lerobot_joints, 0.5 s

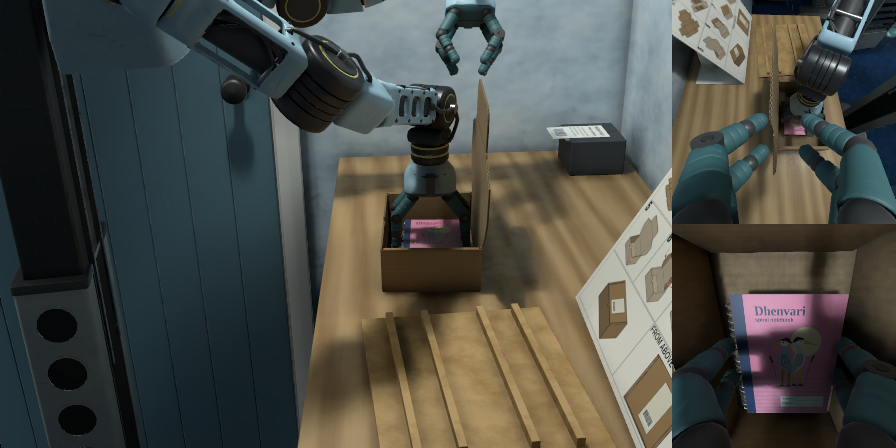R joints 49 -3 -76 49 48 -74 65, 476 19 40, 0 0 -100, 97 -23 0, 96, tips 18 -55 131, 19 57 131, -19 57 132, -19 -56 132. L joints 55 12 -18 55 66 -108 8, 567 120 300, -19 -64 -74, -97 23 4, 32, tips 19 24 131, 19 -24 131, -19 -24 131, -19 24 131. Torso joints 871. Base. Camera 190 -1175 610, 10 91 -40, 99 -13 -5
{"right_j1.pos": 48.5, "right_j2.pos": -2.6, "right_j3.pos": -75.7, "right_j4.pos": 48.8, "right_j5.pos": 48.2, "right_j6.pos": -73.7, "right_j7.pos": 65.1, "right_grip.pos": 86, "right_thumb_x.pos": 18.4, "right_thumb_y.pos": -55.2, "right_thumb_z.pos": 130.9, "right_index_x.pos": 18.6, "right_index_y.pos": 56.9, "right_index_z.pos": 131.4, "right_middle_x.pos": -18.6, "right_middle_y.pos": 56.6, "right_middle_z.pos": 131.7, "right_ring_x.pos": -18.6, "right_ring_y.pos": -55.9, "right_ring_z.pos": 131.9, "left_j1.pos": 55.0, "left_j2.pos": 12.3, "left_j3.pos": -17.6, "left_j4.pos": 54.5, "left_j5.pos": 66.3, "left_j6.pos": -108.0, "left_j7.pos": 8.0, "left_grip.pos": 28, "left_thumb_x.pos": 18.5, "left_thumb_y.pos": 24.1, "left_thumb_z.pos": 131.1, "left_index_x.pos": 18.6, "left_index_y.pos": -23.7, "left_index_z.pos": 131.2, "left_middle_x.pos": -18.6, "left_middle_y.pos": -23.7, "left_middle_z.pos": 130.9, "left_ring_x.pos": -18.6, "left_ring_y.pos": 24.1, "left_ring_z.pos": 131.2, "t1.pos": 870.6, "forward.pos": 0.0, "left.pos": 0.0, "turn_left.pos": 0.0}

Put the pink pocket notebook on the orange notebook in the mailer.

{"right_j1.pos": 48.6, "right_j2.pos": -2.6, "right_j3.pos": -75.7, "right_j4.pos": 48.8, "right_j5.pos": 48.2, "right_j6.pos": -73.9, "right_j7.pos": 65.1, "right_grip.pos": 73, "right_thumb_x.pos": 18.4, "right_thumb_y.pos": -40.8, "right_thumb_z.pos": 132.3, "right_index_x.pos": 18.6, "right_index_y.pos": 33.7, "right_index_z.pos": 133.2, "right_middle_x.pos": -18.6, "right_middle_y.pos": 35.5, "right_middle_z.pos": 133.5, "right_ring_x.pos": -18.6, "right_ring_y.pos": -35.1, "right_ring_z.pos": 133.9, "left_j1.pos": 57.7, "left_j2.pos": 9.7, "left_j3.pos": -18.9, "left_j4.pos": 50.0, "left_j5.pos": 65.3, "left_j6.pos": -105.4, "left_j7.pos": 7.7, "left_grip.pos": 29, "left_thumb_x.pos": 18.5, "left_thumb_y.pos": 24.3, "left_thumb_z.pos": 131.2, "left_index_x.pos": 18.6, "left_index_y.pos": -24.0, "left_index_z.pos": 131.2, "left_middle_x.pos": -18.6, "left_middle_y.pos": -24.1, "left_middle_z.pos": 131.0, "left_ring_x.pos": -18.6, "left_ring_y.pos": 24.5, "left_ring_z.pos": 131.3, "t1.pos": 870.7, "forward.pos": 0.0, "left.pos": 0.0, "turn_left.pos": 0.0}
